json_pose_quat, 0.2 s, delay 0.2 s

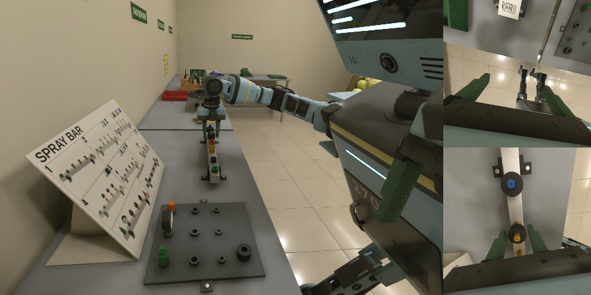R 466 -527 951, -1 0 -100, -99 -14 1, 43. L 317 245 1147, 0 0 -100, 0 -100 0, 110. Base. Camera 521 351 1303, -11 -90 -42, -99 10 4
{"right": {"position": [0.466, -0.527, 0.951], "rotation": [0.002, 0.754, -0.657, -0.002], "gripper": 0.043}, "left": {"position": [0.317, 0.245, 1.147], "rotation": [0.002, -1.000, -0.001, 0.002], "gripper": 0.110}, "base": [0.000, 0.000, 0.000]}

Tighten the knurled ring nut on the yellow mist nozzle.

{"right": {"position": [0.466, -0.527, 0.952], "rotation": [0.002, 0.963, -0.269, -0.001]}, "left": {"position": [0.316, 0.245, 1.147]}}
